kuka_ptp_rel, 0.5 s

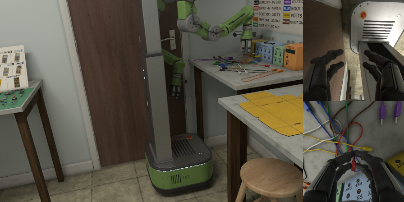R joints -17 1 51 59 121 146 81, 516 -69 914, -1 -1 -100, 55 83 -1, 0, tips 18 -1 147, 18 8 147, -18 11 146, -18 -11 145. L joints -9 -46 11 88 160 80 -105, 56 192 600, -25 0 -97, 0 -100 0, 50, tips 18 33 146, 18 -33 146, -18 -33 146, -18 33 146. Torso joints 744. Base. Camera -407 -1714 1305, 14 93 -35, 98 -19 -10

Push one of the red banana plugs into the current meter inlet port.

R: PTP_REL {A1 -11.93, A2 15.92, A3 -10.39, A4 -11.00, A5 8.40, A6 -10.81, A7 -5.41}
L: PTP_REL {A1 -0.05, A2 0.12, A3 -0.05, A4 -0.14, A5 0.04, A6 -0.07, A7 0.06}
L: GRIP(50.4)
